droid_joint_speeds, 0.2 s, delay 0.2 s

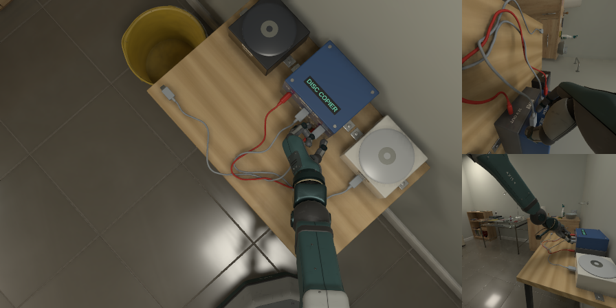R joints 106 42 101 -22 -63, -146 -655 93, -66 -38 -65, 49 -87 1, 21, tips 15 22 124, 15 72 125, 6 43 73. Torso joints 587. Base. Camera 78 -536 1373, -3 -9 -100, -98 22 1

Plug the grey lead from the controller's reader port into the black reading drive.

[-0.13, -0.25, 0.18, 0.06, 0.21, 0.79, 0.000, 0.000, 0.000, 0.000, 0.000, 0.000, 0.000, 0.000, 0.000, 0.000, 0.000, 0.000, 0.00]
